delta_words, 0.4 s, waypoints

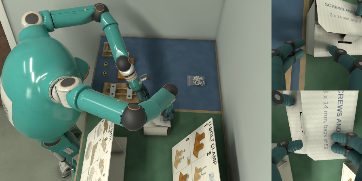R 96 1465 1018, -19 97 12, 98 19 -2, 48, tips 0 -33 130, 12 32 131, -12 33 131. L 47 1479 1123, 47 82 -33, -6 -34 -94, 45, tips 0 32 145, 12 -30 147, -12 -31 147. Base. Camera 1557, 0 78 63, 100 0 0

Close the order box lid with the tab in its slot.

R left 1 down 6 tipaway 0 open 1t500500500i500500500m500502501 L left 1 down 11 away 2 tipaway 2 tipleft 1 close 15t500493500i500500500m500500501 B500500500
